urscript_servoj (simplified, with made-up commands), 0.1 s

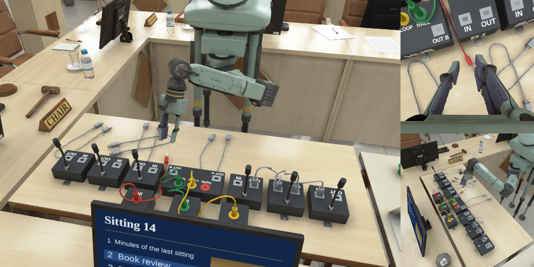R joints -41 101 65 104 89 98 -49, 746 -119 115, 34 -10 -93, -28 -96 1, 29. Torso joints 483. Base. Camera 1649 162 827, -79 -14 -60, -19 98 1
servoj([-0.7097, 1.7593, 1.1279, 1.8154, 1.5497, 1.7068, -0.8521])
rq_move(193)
set_torso([0.483])
set_base([0.000, 0.000, 0.0000])

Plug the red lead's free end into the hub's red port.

servoj([-0.7044, 1.7619, 1.1329, 1.8062, 1.5462, 1.7123, -0.8575])
set_base([0.000, 0.000, 0.0001])
